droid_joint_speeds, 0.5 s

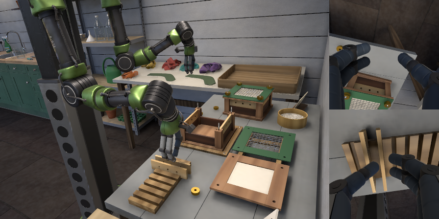R joints 15 4 95 35 -99 94, 485 -277 96, -3 -8 -100, -23 -97 9, 14, tips 0 -16 146, 12 15 147, -12 15 146. L joints 19 -4 121 -37 -97 -125, 405 398 204, 0 0 -100, 8 100 0, 41, tips 0 30 145, 12 -29 146, -12 -29 146. Torso joints 788. Base. Camera 715 -913 565, -32 86 -40, 95 31 -10

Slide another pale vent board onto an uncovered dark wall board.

[0.00, -0.01, -0.15, 0.00, 0.15, -0.11, 0.88, 0.000, 0.000, 0.000, 0.000, 0.000, 0.000, 0.000, 0.000, 0.000, 0.00, 0.00, 0.00, 0.00, 0.00, 0.00, 0.67, 0.000, 0.000, 0.000, 0.000, 0.000, 0.000, 0.000, 0.000, 0.000, 0.000, 0.000, 0.000, 0.000]
